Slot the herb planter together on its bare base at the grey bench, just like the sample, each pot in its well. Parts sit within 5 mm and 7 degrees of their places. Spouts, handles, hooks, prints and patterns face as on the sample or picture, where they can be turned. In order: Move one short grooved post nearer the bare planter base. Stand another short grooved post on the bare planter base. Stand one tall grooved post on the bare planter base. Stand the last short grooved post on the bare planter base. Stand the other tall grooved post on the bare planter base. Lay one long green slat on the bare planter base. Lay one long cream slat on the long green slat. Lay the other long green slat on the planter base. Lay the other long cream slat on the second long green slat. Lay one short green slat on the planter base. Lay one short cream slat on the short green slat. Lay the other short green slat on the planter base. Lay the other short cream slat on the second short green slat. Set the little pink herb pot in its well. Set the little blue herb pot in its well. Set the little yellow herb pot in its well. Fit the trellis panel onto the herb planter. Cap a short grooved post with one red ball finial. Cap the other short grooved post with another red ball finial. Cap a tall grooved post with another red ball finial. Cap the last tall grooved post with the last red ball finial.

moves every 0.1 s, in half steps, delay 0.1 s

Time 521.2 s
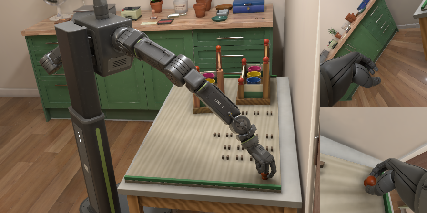C524 R576710558500600500573500432025t513520605i520559605m506559605r492534555l482533550e507621603 L399684832498600502448501415016t512475605i520447606m505446605r492466556l482467550e340650755

Ri500499500
Rt501508498i500494499m499494499r500500499l500500499
Rt502518495i499491498m499492497r500500497l500500498
Rt502522493i499489497m499490496
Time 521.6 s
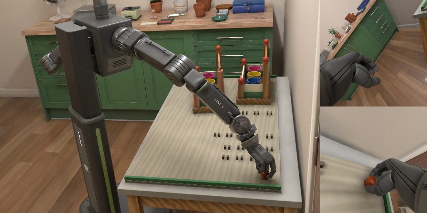C524 R576710558500600500573500432023t513522604i520557605m505557605r492533555l482533549e507621603 L399684832498600502448501415016t512475605i520447606m505446605r492466556l482467550e340650755

Rl501500498
Rt501521493i499488497m500489496r500500498l501500498
Rr500500498
Rr500500498l500500498
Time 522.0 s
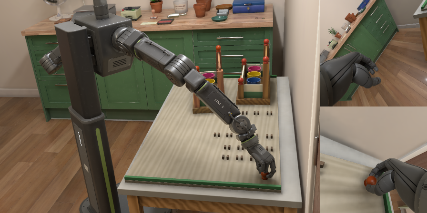C524 R576710558500600500573500432020t513523604i521556605m505557605r492533551l483533547e507621603 L399684832498600502448501415016t512475605i520447606m505446605r492466556l482467550e340650755

Rr500500498l500500498
hold
R498490501i498490497r500501498l500501498
R498478501
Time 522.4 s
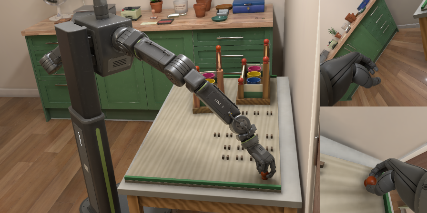C524 R576710558500600500573500432020t512523604i521555605m505556605r492533550l482533545e507621603 L399684832498600502448501415016t512475605i520447606m505446605r492466556l482467550e340650755

R498460501
R498446501
R499446503r499501499l500501499
R499456503
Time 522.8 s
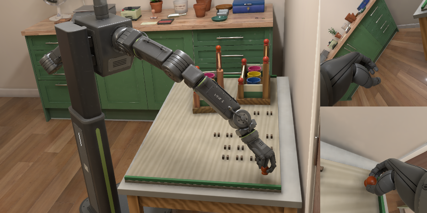C524 R576702558500600500573500432020t512523604i520556605m505556605r492534548l482534543e505613599 L399684832498600502448501415016t512475605i520447606m505446605r492466556l482467550e340650755

R499474503
hold
R498496501t503521492r500501499
hold
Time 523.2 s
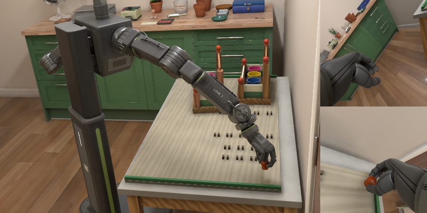C524 R576699558500600500573500432020t512523604i521556605m505557605r491535547l482535543e504611598 L399684832498600502448501415016t512475605i520447606m505446605r492466556l482467550e340650755

hold
hold
R497474508500494500500t502521493i498489496
R496448515500486500500
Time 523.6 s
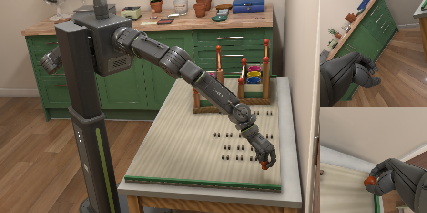C524 R576698558500600500574500432020t513523604i521556605m505557605r491536547l482535543e504610598 L399684832498600502448501415016t512475605i520447606m505446605r492466556l482467550e340650755

R494414525500476500500
R494392534500470500500e454414477
R491378548500466500500
R492378559502464499500
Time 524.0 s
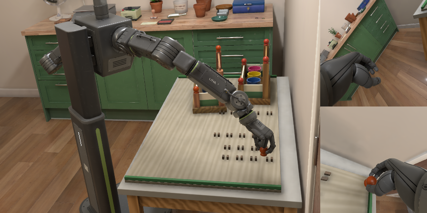C524 R575684562500600499582500443020t513523604i520555605m505556605r491536547l482535543e498600595 L399684832498600502448501415016t512475605i520447606m505446605r492466556l482467550e340650755

R489382571502462499500
R488390578502462499500
R486398588503462501500
R485406597503462501500
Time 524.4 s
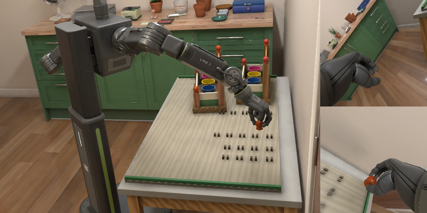C524 R574662576500600499594499465020t513523604i520555605m505556605r491536547l482535543e486583592 L399684832498600502448501415016t512475605i520447606m505446605r492466556l482467550e340650755

R483416607503462501500
R482424614502462499500
R482432618502462499500
R481440621503462501500
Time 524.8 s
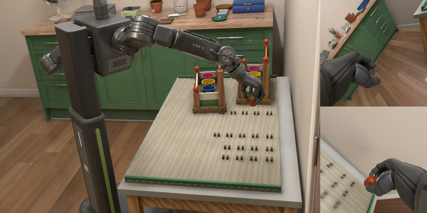C524 R571649593501600500599499485020t513523604i520555605m505556605r491536547l482535543e480578592 L399685832498600502448501415016t512475605i520447606m505446605r492466556l482467550e340650755

R481450626503462501500
R480458628503462501500
R481466630503462501500
R482472632503462501500
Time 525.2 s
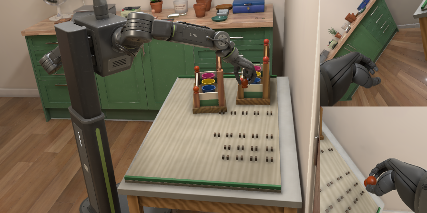C524 R567640618500600500599500510020t513523604i520555605m505556605r491536547l482535543e476574593 L399685832498600502448501415016t512475605i520447606m505446605r492466556l482467550e340650755

R481480635503462501500
R481486635503462501500
R481492635503462501500
R481496635503464501500
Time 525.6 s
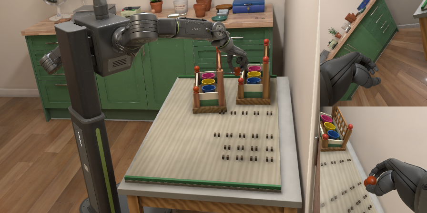C524 R564637641500600500594500533020t513523604i520555605m505556605r491536547l482535543e481576593 L399685832498600502448501415016t512475605i520447606m505446605r492466556l482467550e340650755

R479502635502464499500
R479508635502462499500
R481514635503462501500
R480518633503462501500
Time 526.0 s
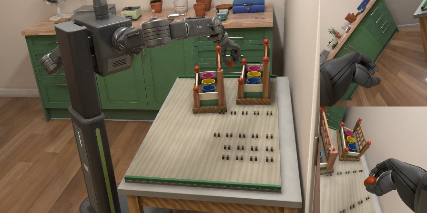C524 R561638665500600500585500553020t513523604i520555605m505556605r491536547l482535543e494585595 L399685832498600502448500415016t512475605i520447606m505446605r492466556l482467550e340650755

R481526630503464501500
R482534627503464501500
R484544622502464499500
R483550616502464499500t501521493i497489497m501489496
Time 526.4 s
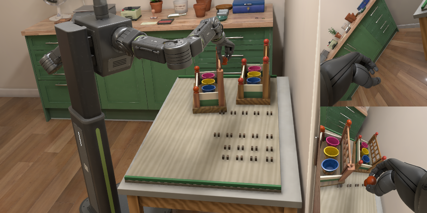C524 R558643685499600501572500569020t513523604i520555605m505556605r491536547l482535543e507604600 L399685832498600502448500415016t512475605i520447606m505446605r492466556l482467550e340650755

R483546596502470499500e550592574
R485536573500476500500
R489522543 L497500499
hold
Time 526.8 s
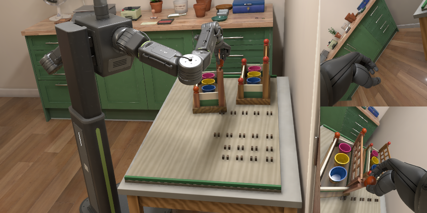C524 R556650701499600500559500581021t512523604i519556605m506556605r491536547l482535543e517625613 L399685832498600502448500415016t512475605i520447606m505446605r492466556l482467550e340651755

hold
hold
hold
hold
